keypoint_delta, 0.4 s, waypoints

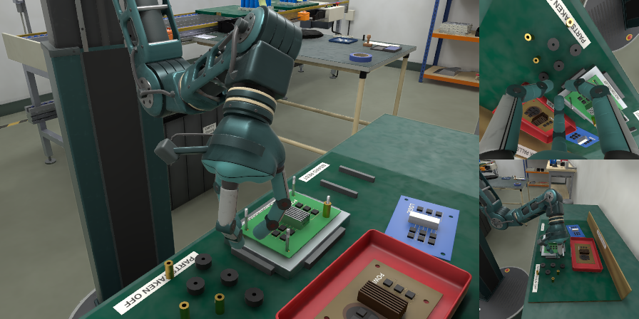R 6 324 429, 1 100 0, 41 -1 91, 23, tips 0 -20 152, 17 10 153, -17 10 153. Base. Camera 428, 0 46 89, 100 0 0

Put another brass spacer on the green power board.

R435507441495500502503500498t500500501i500500500m500500500 B500500500
